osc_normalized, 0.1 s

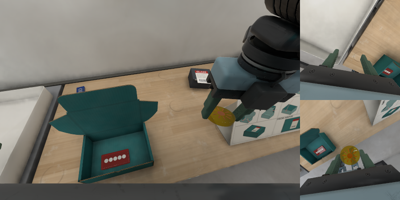R 329 -158 1101, 0 0 -100, -9 -100 0, 57. L 282 482 972, 0 0 -100, 50 -87 0, 68. Base. Head 0 50. Camera 187 0 1317, 64 0 -77, 0 -100 0

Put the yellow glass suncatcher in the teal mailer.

[0.000, 0.000, 0.000, 0.000, 0.000, 0.000, 0.03, 0.000, 0.000, 0.000, 0.000, 0.000, 0.000, -0.24, 0.004, 0.062, -0.010, 0.000, 0.000]
